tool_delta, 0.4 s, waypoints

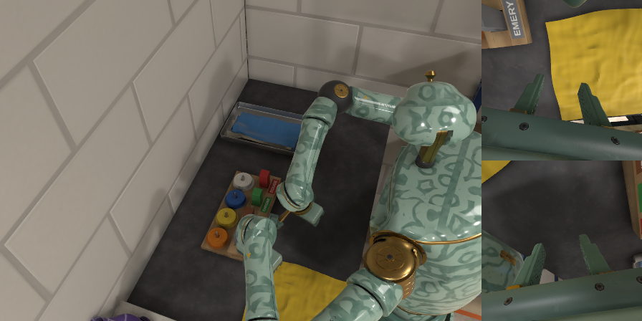R 134 1072 680, 22 94 26, -77 0 64, 50. L -2 1071 521, 3 100 6, 76 1 -65, 50. Base. Camera 1987, -4 77 64, 100 5 0

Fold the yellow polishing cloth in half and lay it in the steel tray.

R500500500500500500500 L500500500500500500500 B500500614
